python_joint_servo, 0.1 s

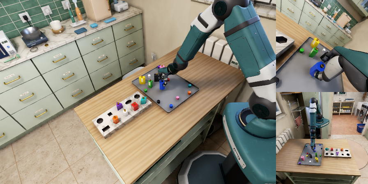R joints 54 36 120 -15 6, 380 -438 832, 7 4 -100, 51 -86 0, 18, tips 15 23 124, 15 68 125, 7 44 67. Torso joints 620. Base. Camera 438 335 1550, 9 -69 -72, -100 -4 -9
arm.servo_j([0.951, 0.635, 2.096, -0.255, 0.108])
arm.gripper.move(0.018)
arm.move_thumb(0.015, 0.023, 0.124)
arm.move_index(0.015, 0.068, 0.125)
arm.move_middle(0.007, 0.044, 0.067)
torso.move(0.620)
base.move(0.000, 0.000, 0.000)

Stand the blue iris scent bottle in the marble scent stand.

arm.servo_j([0.875, 0.603, 2.070, -0.201, 0.106])
arm.gripper.move(0.003)
arm.move_thumb(0.015, 0.029, 0.123)
arm.move_index(0.016, 0.062, 0.124)
